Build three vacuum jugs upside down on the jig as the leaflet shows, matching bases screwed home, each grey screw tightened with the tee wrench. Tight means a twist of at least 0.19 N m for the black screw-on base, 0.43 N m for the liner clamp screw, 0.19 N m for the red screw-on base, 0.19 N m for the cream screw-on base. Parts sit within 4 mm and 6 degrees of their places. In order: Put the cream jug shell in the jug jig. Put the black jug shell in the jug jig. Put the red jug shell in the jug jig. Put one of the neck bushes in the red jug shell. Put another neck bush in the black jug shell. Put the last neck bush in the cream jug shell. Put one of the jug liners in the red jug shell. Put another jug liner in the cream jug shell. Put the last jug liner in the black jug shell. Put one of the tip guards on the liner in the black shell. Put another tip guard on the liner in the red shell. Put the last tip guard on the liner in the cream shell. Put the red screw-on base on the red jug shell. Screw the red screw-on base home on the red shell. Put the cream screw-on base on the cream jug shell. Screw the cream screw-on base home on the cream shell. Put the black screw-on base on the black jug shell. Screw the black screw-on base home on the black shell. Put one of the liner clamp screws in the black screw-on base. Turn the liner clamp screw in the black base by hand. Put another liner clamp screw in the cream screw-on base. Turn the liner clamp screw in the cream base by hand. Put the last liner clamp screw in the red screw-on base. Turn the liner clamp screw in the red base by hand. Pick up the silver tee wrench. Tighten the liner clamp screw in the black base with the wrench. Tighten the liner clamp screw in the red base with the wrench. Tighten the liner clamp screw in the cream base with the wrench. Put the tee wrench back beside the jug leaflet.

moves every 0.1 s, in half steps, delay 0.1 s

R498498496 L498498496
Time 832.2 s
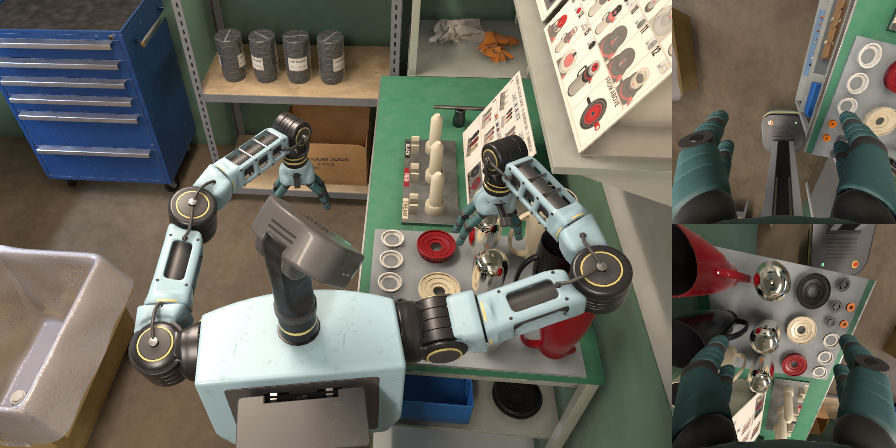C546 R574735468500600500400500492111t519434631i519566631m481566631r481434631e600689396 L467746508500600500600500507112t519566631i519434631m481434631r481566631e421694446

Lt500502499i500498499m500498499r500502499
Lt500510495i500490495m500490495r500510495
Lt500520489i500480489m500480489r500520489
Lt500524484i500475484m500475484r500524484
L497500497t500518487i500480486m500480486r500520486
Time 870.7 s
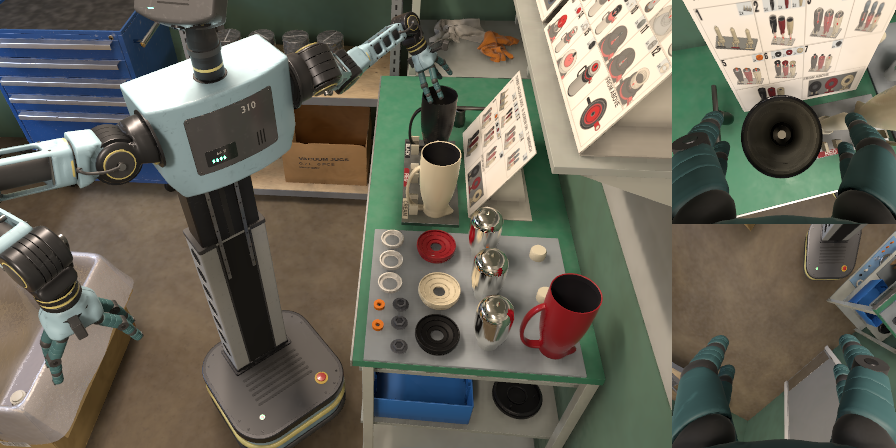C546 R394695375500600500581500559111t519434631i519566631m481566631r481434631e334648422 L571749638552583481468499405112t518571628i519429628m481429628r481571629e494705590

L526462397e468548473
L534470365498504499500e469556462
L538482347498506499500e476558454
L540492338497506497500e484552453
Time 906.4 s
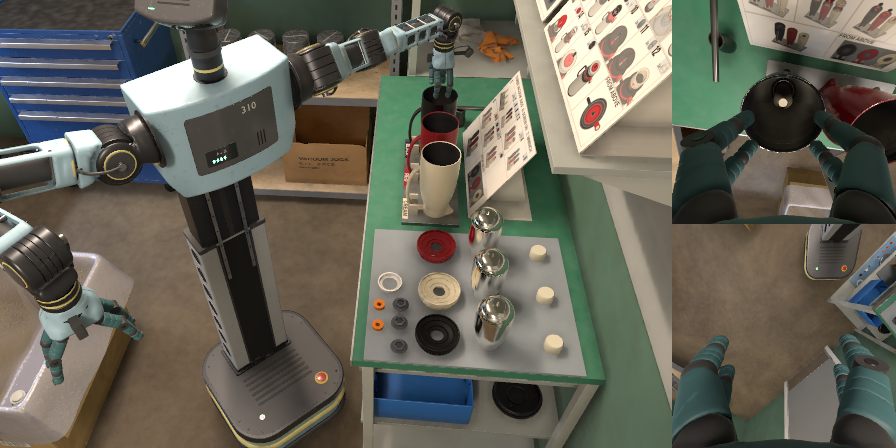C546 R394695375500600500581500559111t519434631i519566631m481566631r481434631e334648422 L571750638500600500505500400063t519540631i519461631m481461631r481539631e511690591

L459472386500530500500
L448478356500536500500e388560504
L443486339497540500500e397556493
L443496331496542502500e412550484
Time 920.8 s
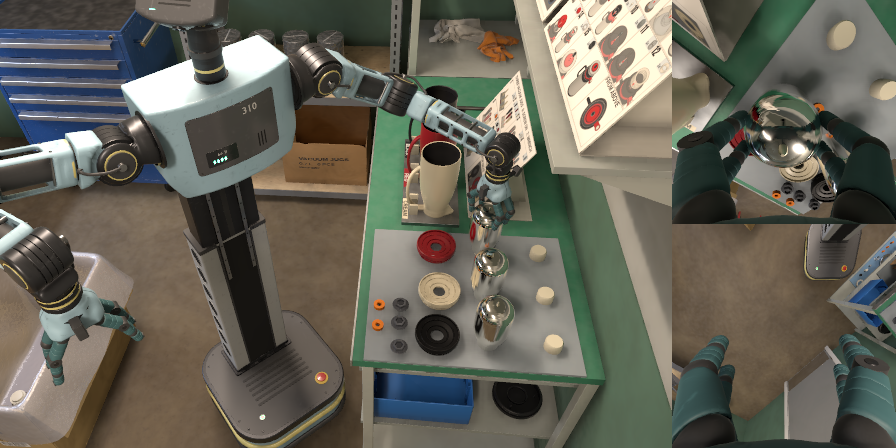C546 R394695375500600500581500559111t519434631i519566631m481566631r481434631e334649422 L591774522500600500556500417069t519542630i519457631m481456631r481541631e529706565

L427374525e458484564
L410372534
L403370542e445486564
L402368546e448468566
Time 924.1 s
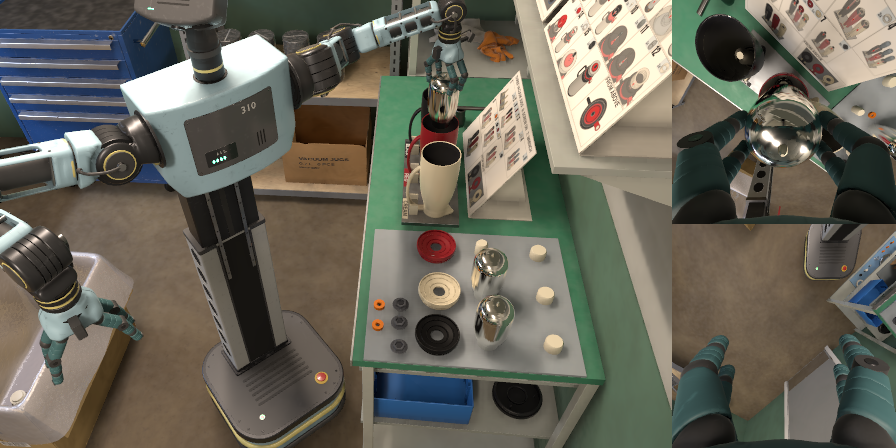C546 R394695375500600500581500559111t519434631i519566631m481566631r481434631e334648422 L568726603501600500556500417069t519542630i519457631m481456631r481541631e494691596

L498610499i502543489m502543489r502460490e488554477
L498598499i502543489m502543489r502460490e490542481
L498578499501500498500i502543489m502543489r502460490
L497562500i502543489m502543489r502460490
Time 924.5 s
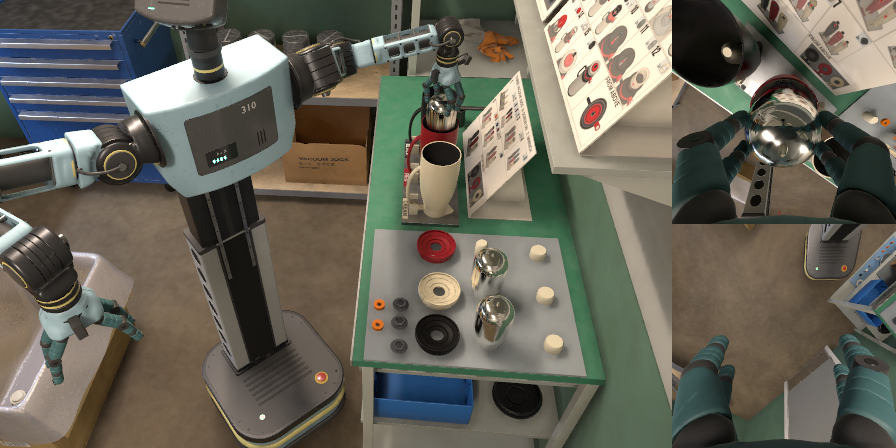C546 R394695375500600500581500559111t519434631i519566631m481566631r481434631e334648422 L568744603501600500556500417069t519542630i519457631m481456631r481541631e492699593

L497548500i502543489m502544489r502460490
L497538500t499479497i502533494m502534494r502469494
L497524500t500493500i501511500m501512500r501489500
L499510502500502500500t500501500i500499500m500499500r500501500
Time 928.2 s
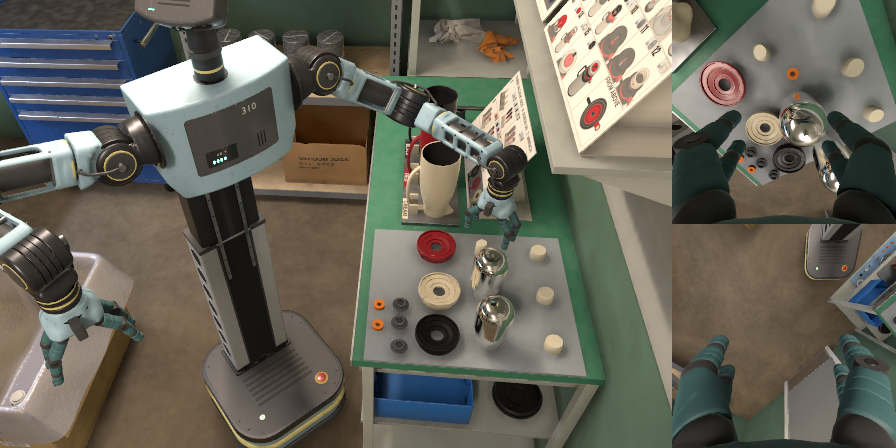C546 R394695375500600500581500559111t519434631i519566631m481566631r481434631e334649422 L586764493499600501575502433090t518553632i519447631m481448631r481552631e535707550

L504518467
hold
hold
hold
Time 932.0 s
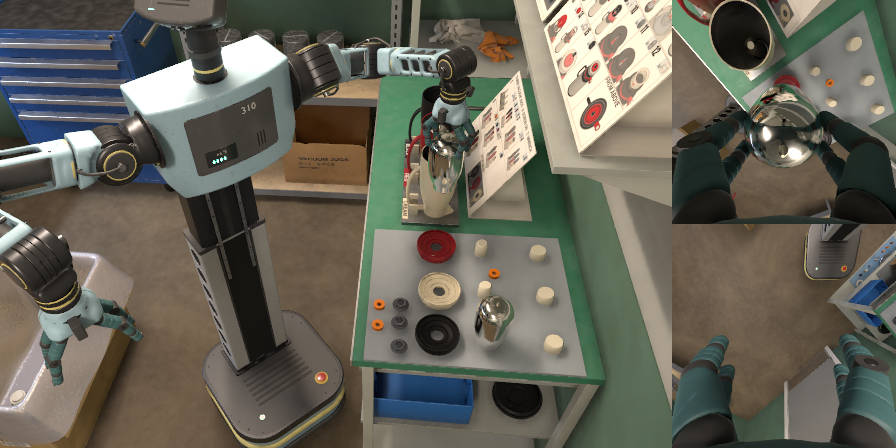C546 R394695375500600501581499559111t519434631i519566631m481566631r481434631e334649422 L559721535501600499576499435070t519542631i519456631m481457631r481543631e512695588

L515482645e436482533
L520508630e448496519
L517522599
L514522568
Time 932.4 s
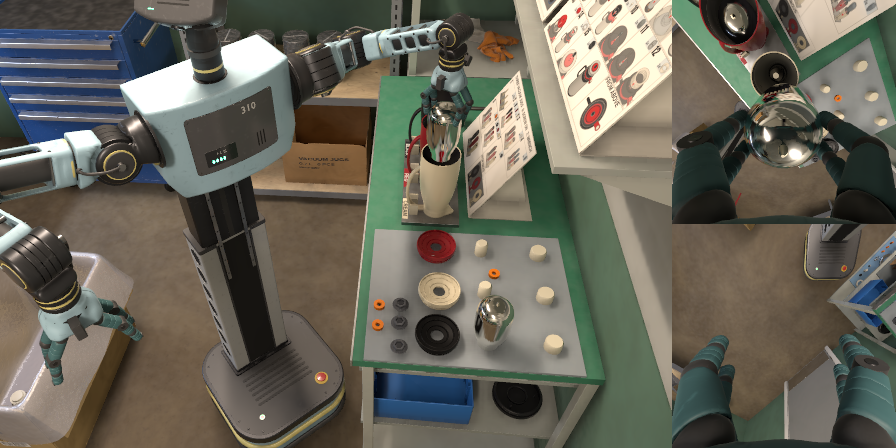C546 R394695375500600500581499559111t519434631i519566631m481566631r481434631e334649422 L561716558500600499576499435070t519542631i519456631m481457631r481543631e501692594

L508512538
hold
L499500507
hold
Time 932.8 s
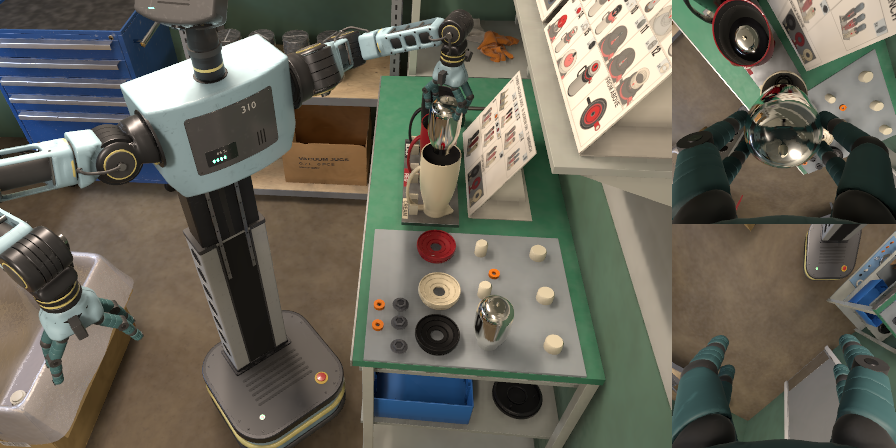C546 R394695375500600500581500559111t519434631i519566631m481566631r481434631e334648422 L563719566500600500576500435070t519542631i519456631m481457631r481543631e498692595

hold
hold
L499508502
L499522502502500501500
L499550502
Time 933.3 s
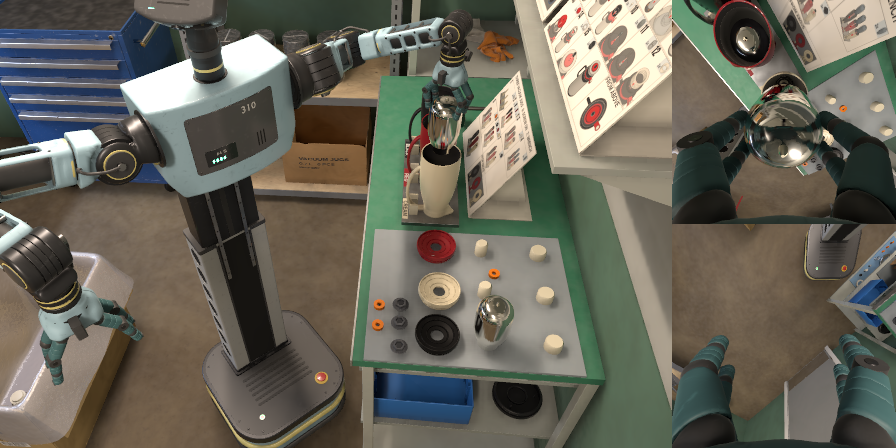C546 R394695375500600500581500559111t519434631i519566631m481566631r481434631e334648422 L563720567500600500576500435070t519542631i519456631m481457631r481543631e498692595

L498574499
L497600500
L497612500e475542487
L497610500e477548484
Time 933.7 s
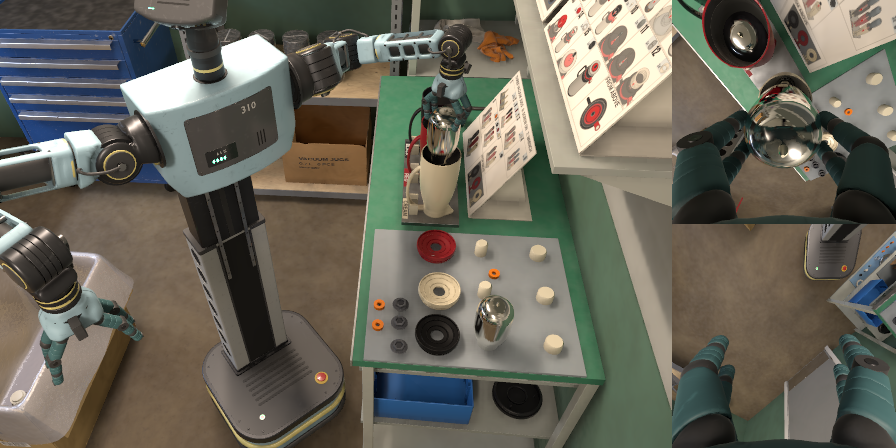C546 R394695375500600500581500559111t519434631i519566631m481566631r481434631e334648422 L563730566499600501576501435070t519542631i519456631m481457631r481543631e496694595

L497598500
L497580500
L498562499
L499548502
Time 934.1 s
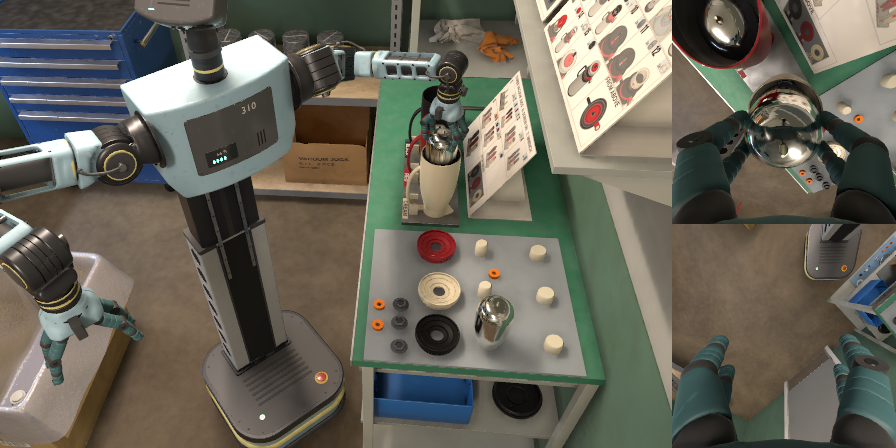C546 R394695375500600500581500559111t519434631i519566631m481566631r481434631e334649422 L563747567499600501576502435070t519542631i519456631m481457631r481543631e493700593

L499538502t500480498i501534494m501533494r501468494
L499524502500502500500t500493500i500512500m500512500r500489500
L497510500t500501500i500499500m500499500r500501500
L497496500t500503500i500497500m500497500r500503500
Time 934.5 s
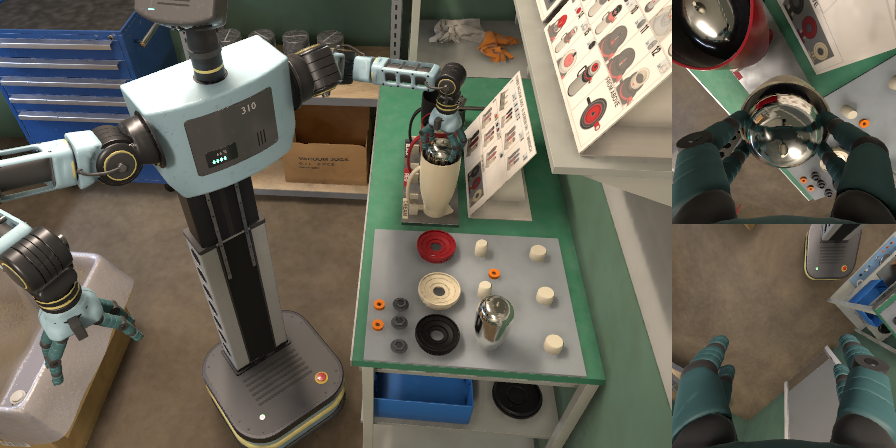C546 R394695375500600500581500559111t519434631i519566631m481566631r481434631e334649422 L563755567499600501576501435071t519542631i519456631m481457631r481543631e492702592

L497488500m500497500
L499478502
L499472502t500502500i500501500m500499500
L500476500i500501500
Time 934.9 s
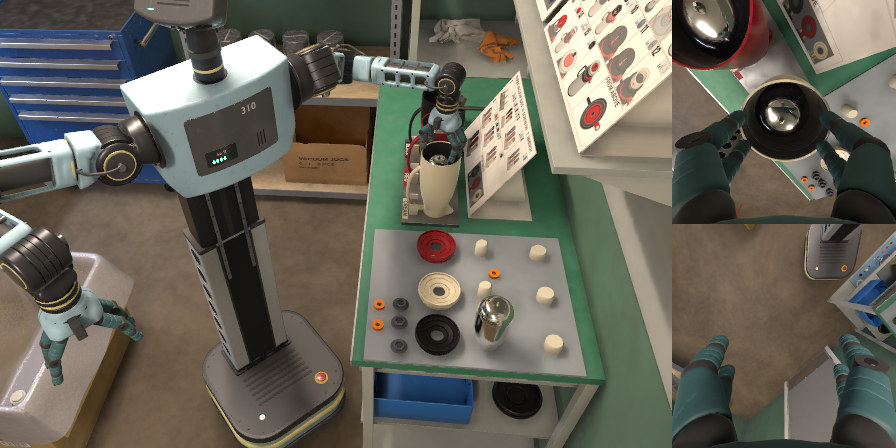C546 R394695375500600500581500559111t519434631i519566631m481566631r481434631e334649422 L563753567499600501575501434076t519545631i519453631m481454631r481546631e492701592

hold
hold
L499498502
hold
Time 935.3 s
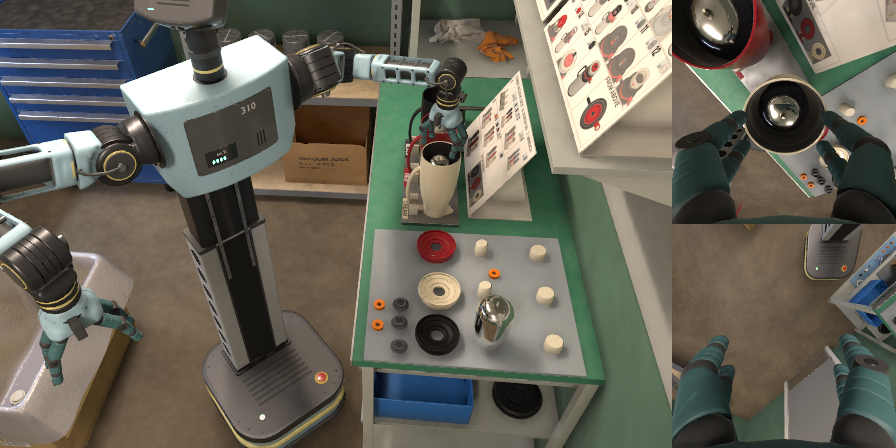C546 R394695375500600500581500559111t519434631i519566631m481566631r481434631e334649422 L563750566499600501575501434077t519546631i519454631m481453631r481546631e492701592

hold
L501494486498498499500t500507500i500493500m500494500r500507500
L505488465498496499500
L511480426498492499500
L518478390500486500500
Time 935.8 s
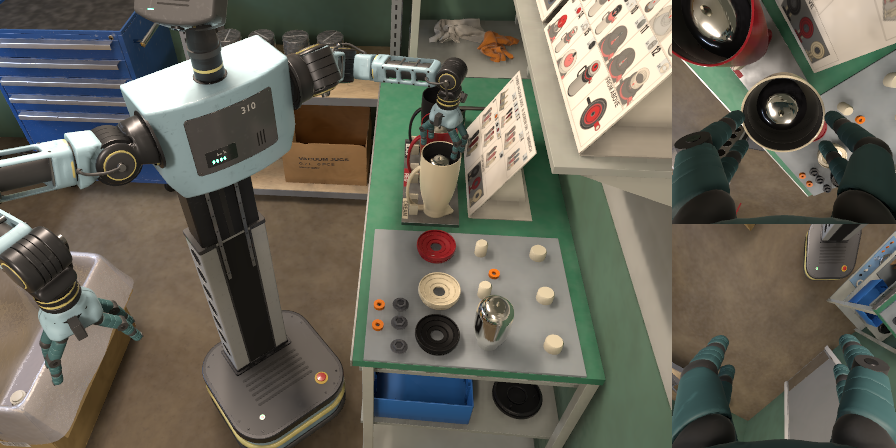C546 R393695375500600500581500559111t519434631i519566631m481566631r481434631e334649422 L564750565499600500576501435086t519552631i519450631m481450632r481550631e493701592

L524484361500482500500
L525496347498480499500
L526512340498480499500
L526522340497480497500
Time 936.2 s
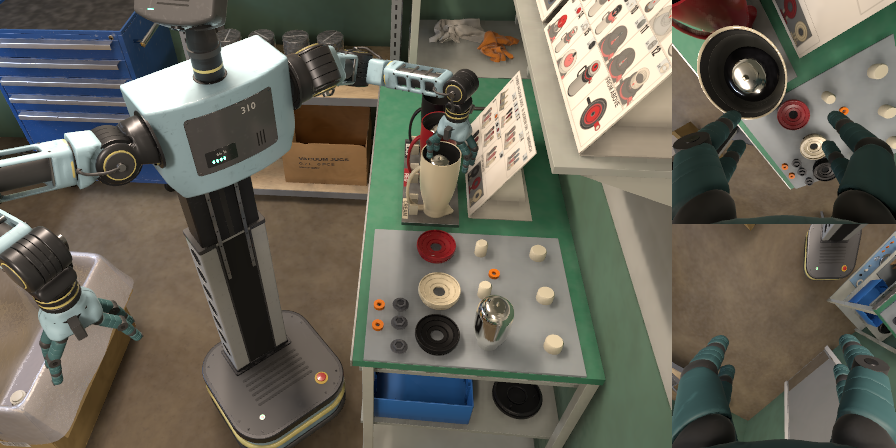C546 R394695375500600500581500559111t519434631i519566631m481566631r481434631e334649422 L567747545499600501581501442090t519553631i519447631m481448631r481552631e505702588

L526530340497480497500e604492430
L525534341496478499500e602486421
L523534343496478499500e598488407
L525536344497478497500e582504394
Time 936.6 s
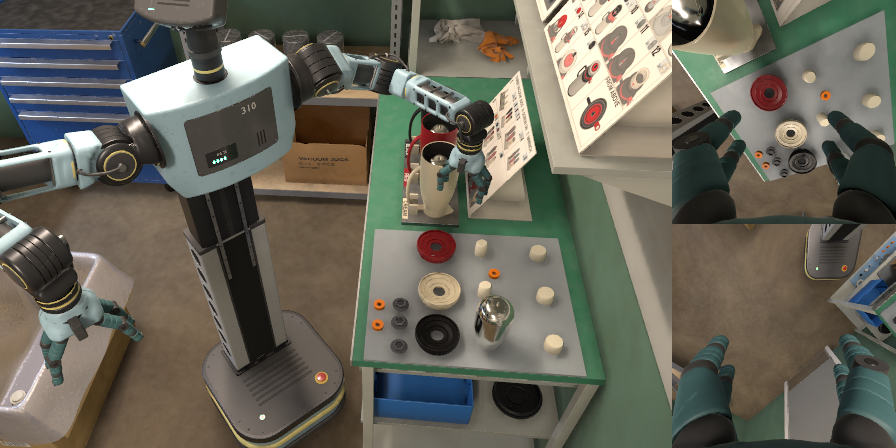C546 R394695375500600500581500559111t519434631i519566631m481566631r481434631e334649422 L571752518500600501587501451090t519553631i519447631m481448631r481553631e523700577

L526536345495478496500e561534376
L528534344495478496500e539554358
L526534340495480496500e524558346
L524532336495482496500e513546334
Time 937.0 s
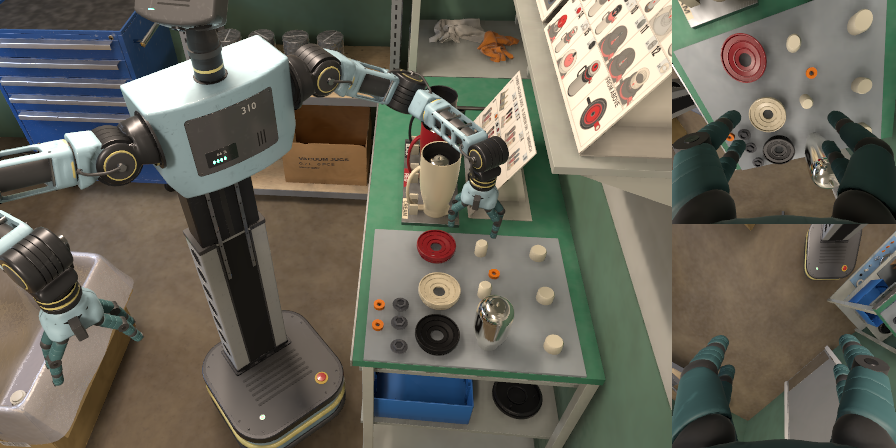C546 R394695375500600500581500559111t519434631i519566631m481566631r481434631e334649422 L575758494500600500593500463090t519553631i519447631m481448631r481553631e534704558

L523534334495482496500e505530328
L521532336497482495500
L520532350498482496500
L516526371498484496500
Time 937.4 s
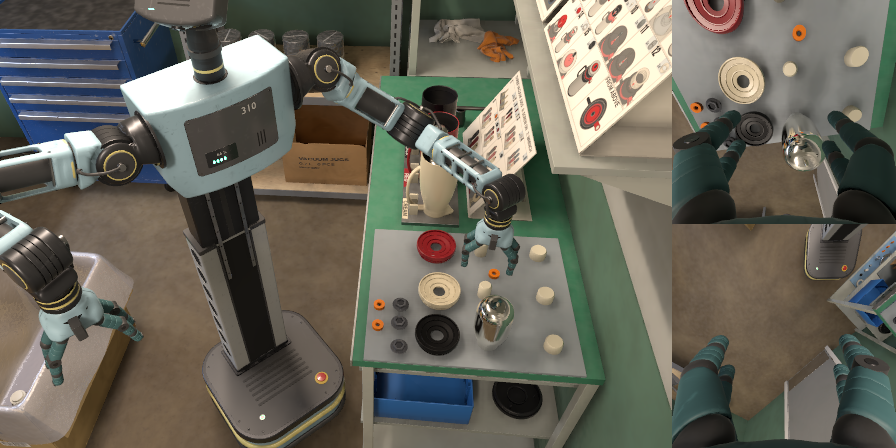C546 R394695375500600500581500559111t519434631i519566631m481566631r481434631e334649422 L580764468500600499596500473090t519553631i519447631m481448631r481553631e536710531

L511518402498488496500
L506512433
L504506464
hold
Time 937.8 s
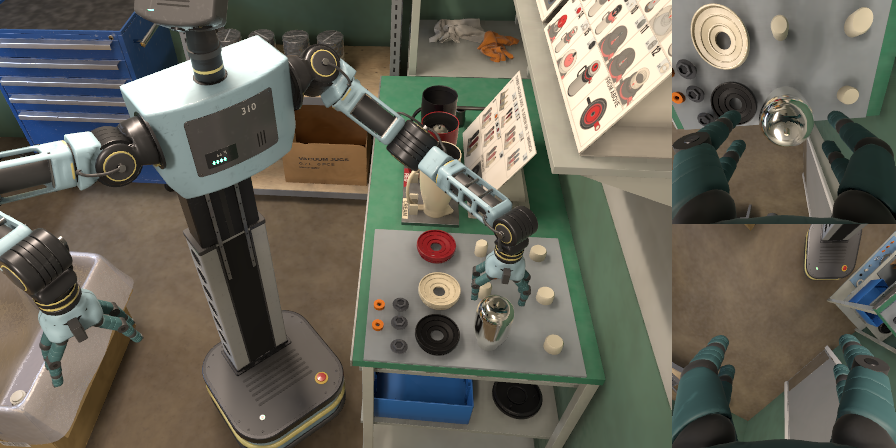C546 R394695374500600500581500559111t519434631i519566631m481566631r481434631e334649422 L582768450501600499598499481090t519553631i519447631m481448631r481553631e534706510

hold
L499500502498500499500
L499500502
hold
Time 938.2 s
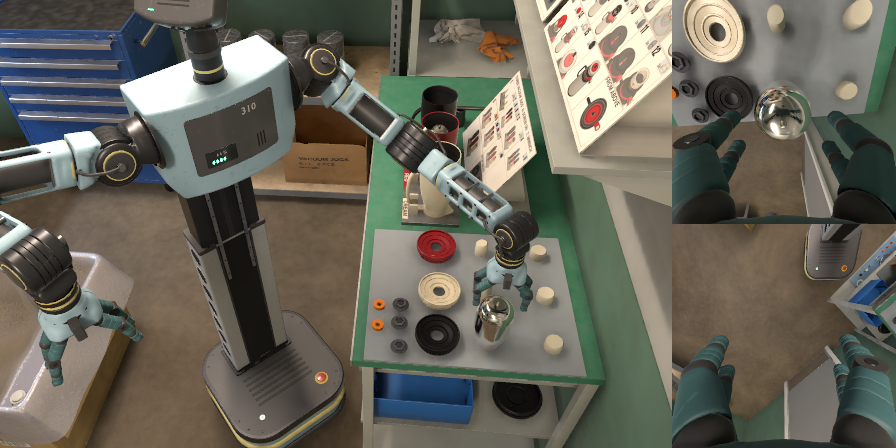C546 R394695375500600500581499559111t519434631i519566631m481566631r481434631e334649422 L583769448502600499598498481090t519553631i519447631m481448631r481553631e534705508

L499506502500498500500
L499520502
L497536503500496500500
L497550503
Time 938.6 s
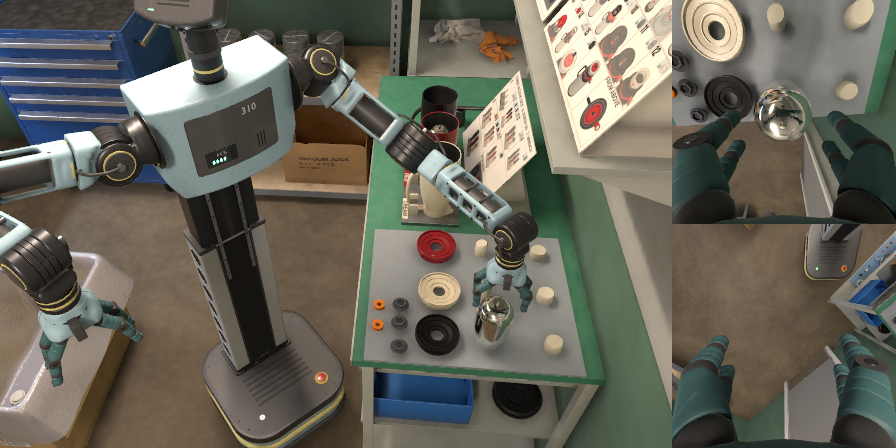C546 R394695374500600501581499559111t519434631i519566631m481566631r481434631e334649422 L583770448502600499598498482090t519553631i519447631m481448631r481553631e534705507

L499554504
L500550503498498499500
L500534503t500488500i500511500m500511500r500489500
L499518502498502499500
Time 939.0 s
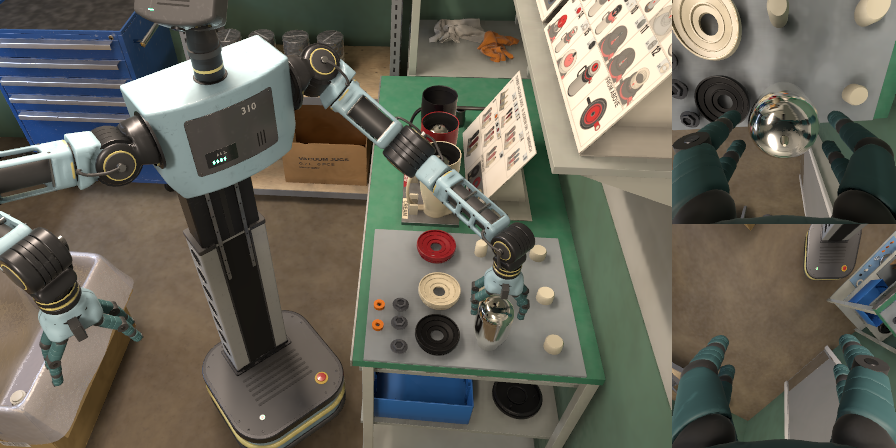C546 R394695374500600500581500559111t519434631i519566631m481566631r481434631e334649422 L583778448502600499599498483090t519553631i519447631m481448631r481553631e532704504

Lt500488500i500511500m500511500r500489500
L497502503500504500500t499500500i500499500m500504500r500490500
Lt500490500i500516500m500514500r500486500
Lt500479498i500533496m500531496r500470496
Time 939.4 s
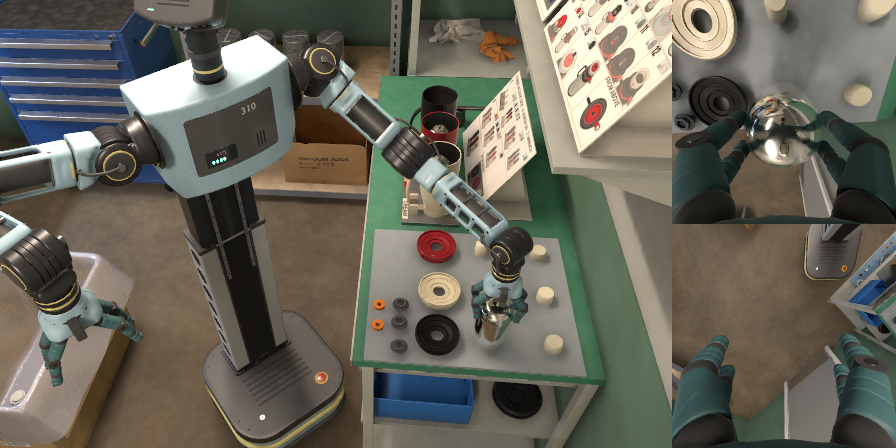C546 R394695375500600500581499559111t519434631i519566631m481566631r481434631e334649422 L583780447502600498598498482074t519544631i519454631m481455631r481544631e531704502

L499500504t500470494i500546489m500544489r500458489
Lr500458489
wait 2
L499482504
L499460504
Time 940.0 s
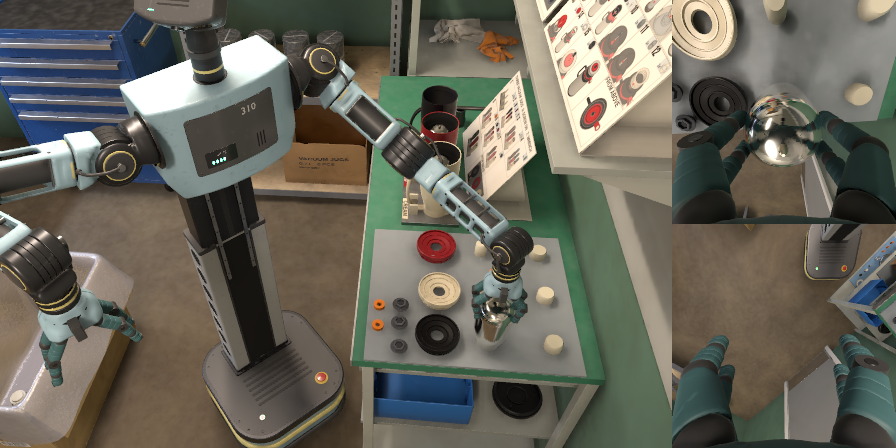C546 R394695374500600501581499559111t519434631i519566631m481566631r481434631e334649422 L583780447502600498598498481070t519542631i519455631m481457632r481542631e531704502

L498428509
L495406519
L483398556e521522590
L472400591e519528622
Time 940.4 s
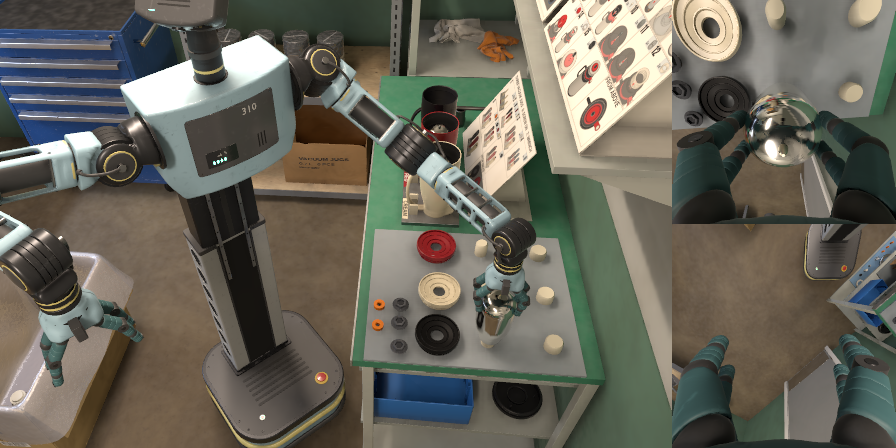C546 R394695374500600501581499559111t519434631i519566631m481566631r481434631e334649422 L583772448502600498598498482070t519541631i519455631m481457632r481542631e534705509

L462406624e514524644
L459412640
L456414648
L455416649e511452659
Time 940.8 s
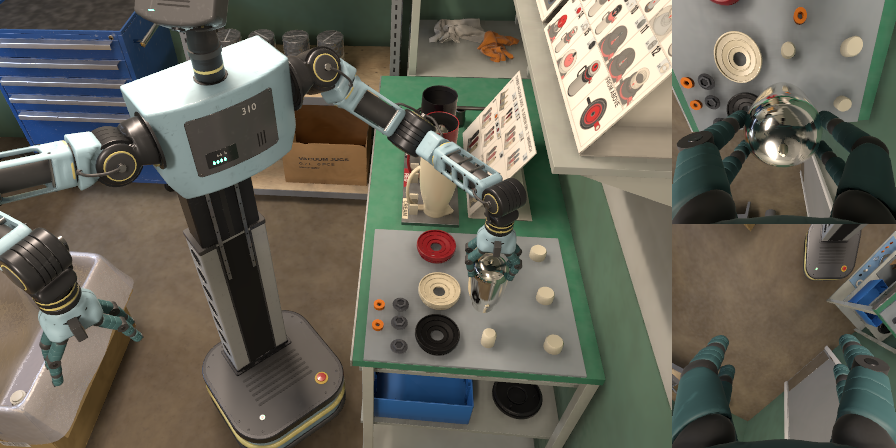C546 R394695375500600501581499559111t519434631i519566631m481566631r481434631e334649422 L578757464503600498598497482070t519541631i519455631m481457632r481542631e536710531

L456416651e510420661
L457416649e503386663
L460418643e482402641
L463418636503502505500e458448613
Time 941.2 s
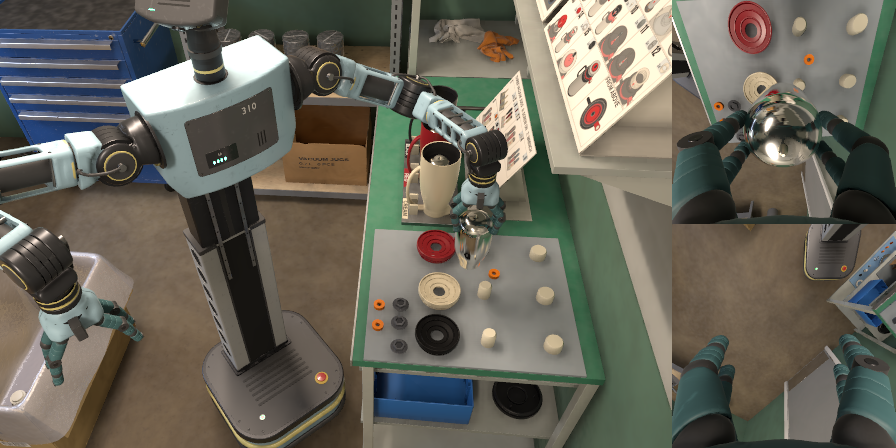C546 R394695375500600501581499559111t519434631i519566631m481566631r481434631e334649422 L572744488503600497598496482070t519541631i519455631m481457632r481542631e537700558

L468420637e439486592
L474420645e429494586
L478420653e423490584
L479418657e421484577
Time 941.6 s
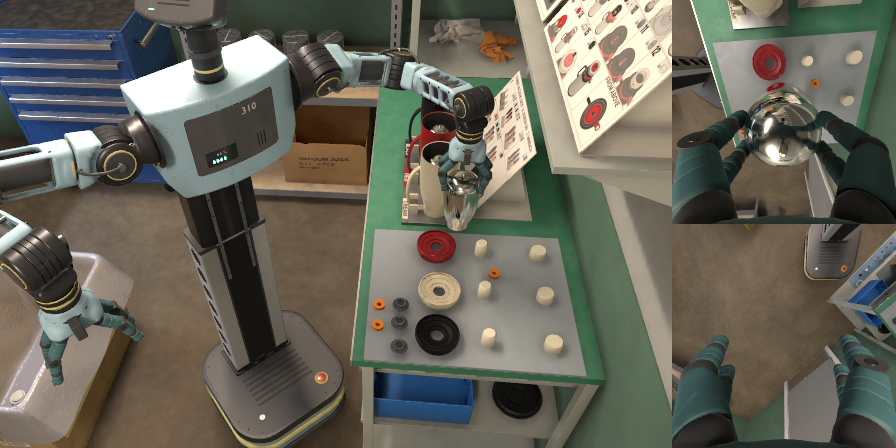C546 R394695375500600501581499559111t519434631i519566631m481566631r481434631e334649422 L566731510501600497598498481070t519541631i519455631m481457632r481542631e528695576

L480422660e418492565
L481428661e418486559
L486444665e416482555
L492462670504500501500e415478549
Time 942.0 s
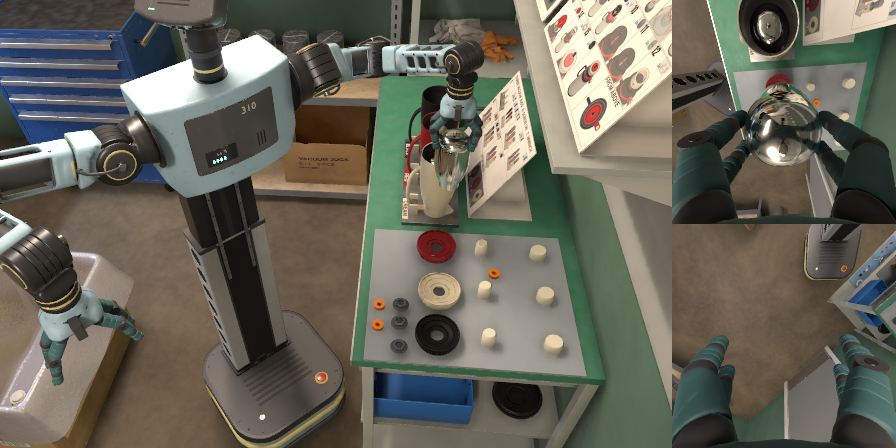C546 R394695375500600501581499559111t519434631i519566631m481566631r481434631e334649422 L563719535501600497598498481070t519541631i519455631m481457632r481542631e514694587

L498478675e419478542
L501488677
L501492677
L503494676
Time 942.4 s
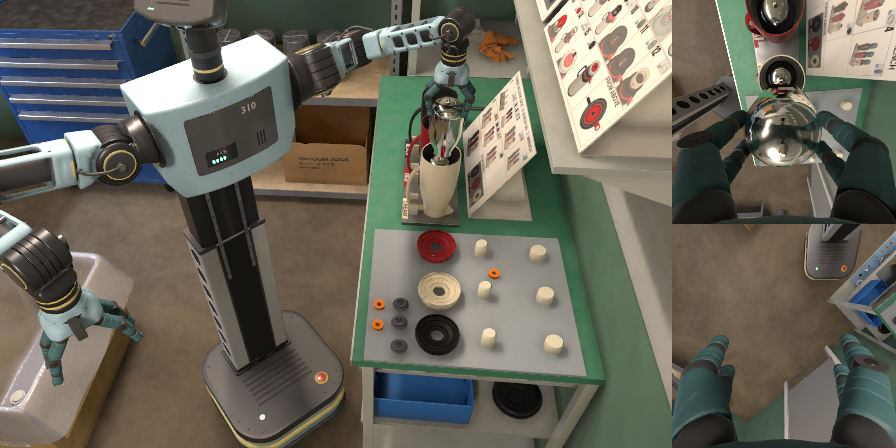C546 R394695375500600501581499559111t519434631i519566631m481566631r481434631e334649422 L563714562501600498598499481070t519541631i519455631m481457632r481542631e501691595

L503494676
L505496676
L508496675504498501500e495474509
L514496675e516478503
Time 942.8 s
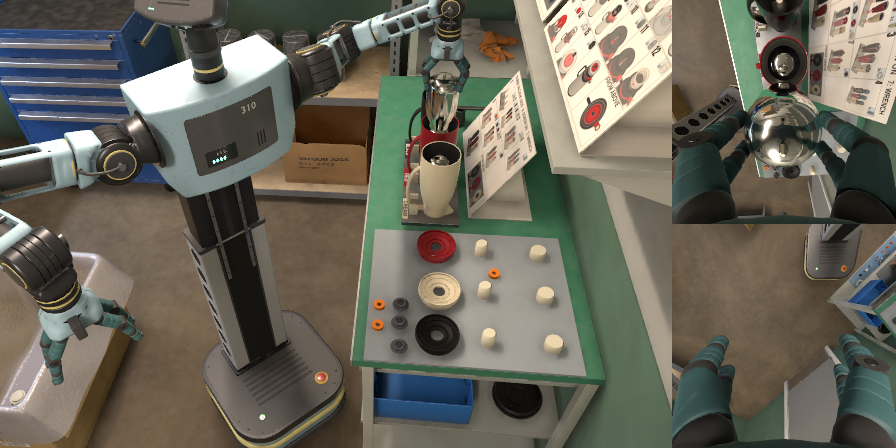C546 R394695375500600500581499559111t519434631i519566631m481566631r481434631e334649422 L564714589500600498598499481070t519541631i519455631m481457632r481542631e494689597

L520498674e537478497
L525502671504500498500e556474492
L524514657e564472488
L522526637e569472482
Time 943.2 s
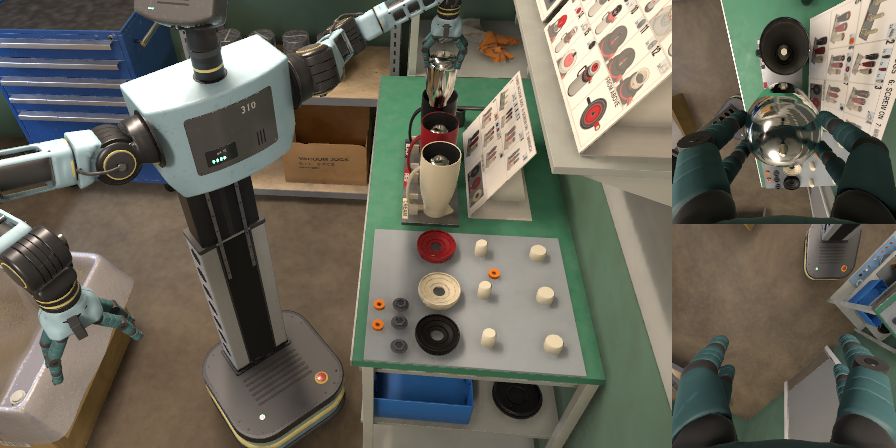C546 R394695375500600500581499559111t519434631i519566631m481566631r481434631e334649422 L567713617500600498598500481070t519541631i519455631m481457632r481542631e499685597

L516530604e565478481
L511528571e552486481
L504518539e533494488
hold
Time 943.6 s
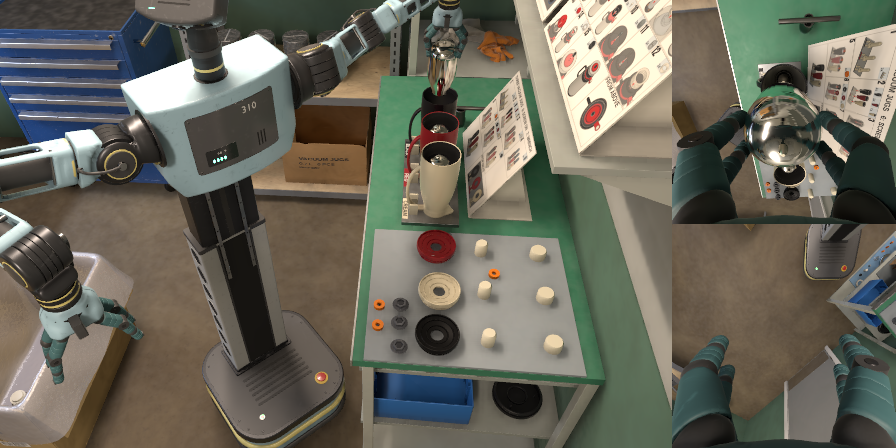C546 R394695375500600500581500559111t519434631i519566631m481566631r481434631e334649422 L571718636500600498598499481070t519541631i519455631m481457632r481542631e510680594

hold
hold
hold
L497498500
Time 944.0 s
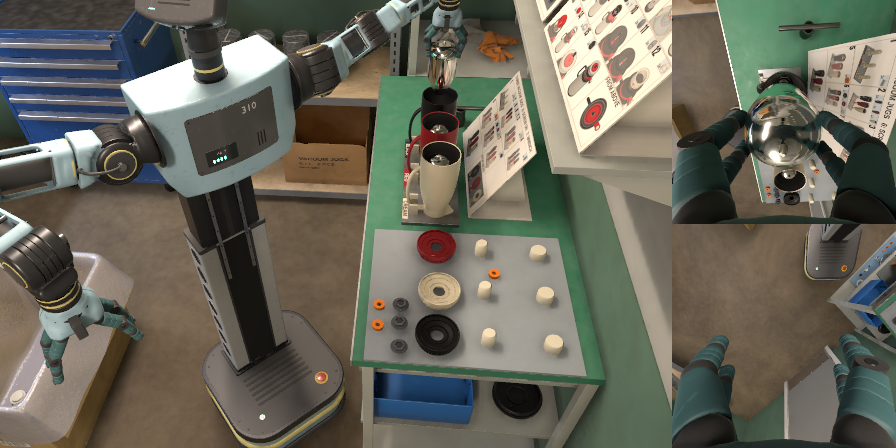C546 R394695375500600500581500559111t519434631i519566631m481566631r481434631e334649422 L571719639500600500598500481070t519541631i519455631m481457632r481542631e512680593

L499502502
L500510500501500498500
L501528498e498522493
L501554498e500536490
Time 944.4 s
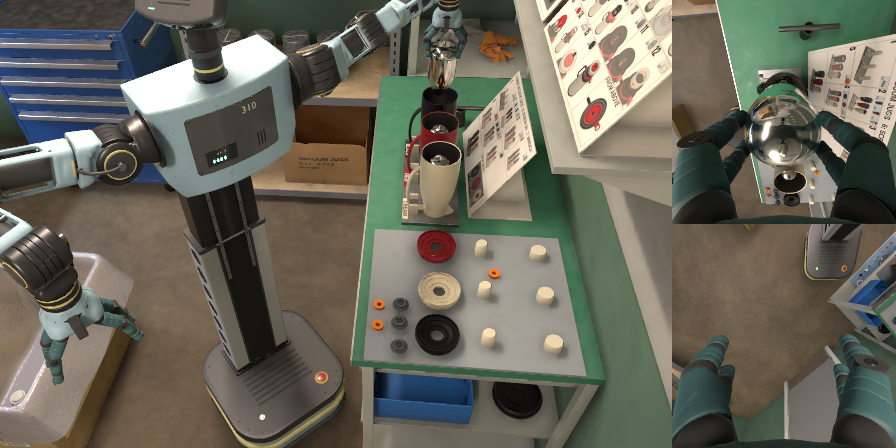C546 R394695375500600500581500559111t519434631i519566631m481566631r481434631e334649422 L571720639501600500598500481070t519541631i519455631m481457632r481542631e512681593

L501582498501500498500e500546487
L498604499
L498612499
L498606499
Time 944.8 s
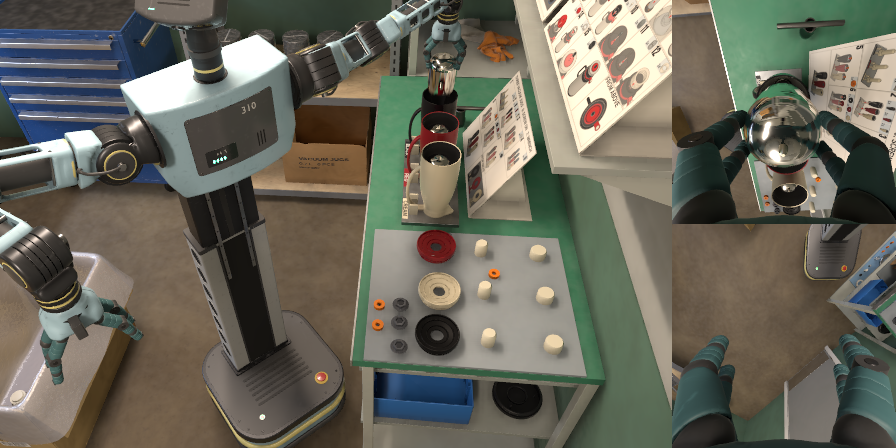C546 R394695375500600500581500559111t519434631i519566631m481566631r481434631e334649422 L572732639501600501598499481070t519541631i519455631m481457632r481542631e512687591

L497592497
L497574497
L496556499
L499544502
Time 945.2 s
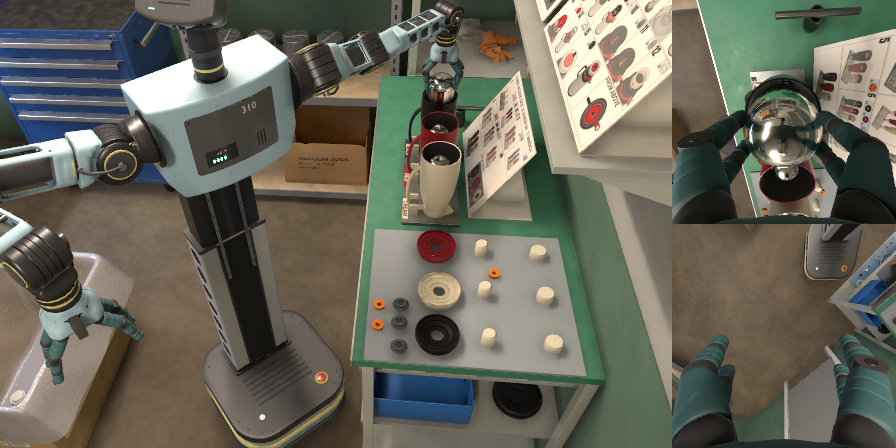C546 R394695375500600500581500559111t519434631i519566631m481566631r481434631e334649422 L572748639501600500598499481070t519541631i519455631m481457632r481542631e513692589

L499532502t500483498i500528496m500527496r500474496
Lt500497500i500505500m500505500r500496500
L499506502501502498500t500502500i500498500m500498500r500502500
L499494502t500503500i500497500m500497500r500503500
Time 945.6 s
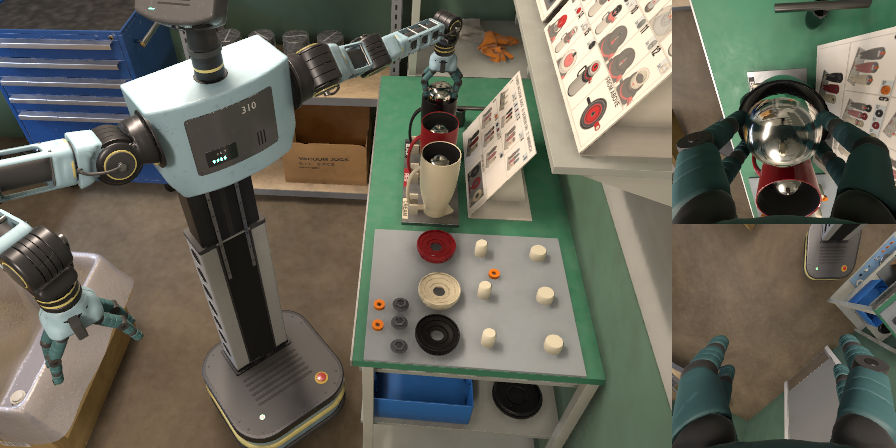C546 R394695375500600500581500559111t519434631i519566631m481566631r481434631e334649422 L572754638501600500598499481071t519542631i519455631m481456631r481543631e514693588

L497486500
L497474500t500503500i500499500m500499500r500502500
L498472499i500501500
L498478499
